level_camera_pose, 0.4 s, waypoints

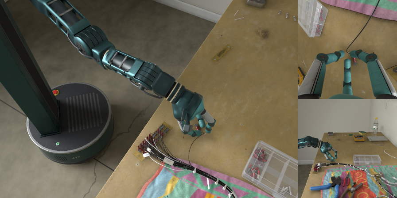R 169 701 371, 50 84 -21, -71 54 45, 17, tips 0 -17 153, 15 8 152, -15 8 152. Camera 731, 0 82 57, 100 0 0
R542675343550584479429554545017t500500500i500500500m500500500

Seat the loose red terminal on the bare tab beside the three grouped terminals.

R543677340550584478429554545018
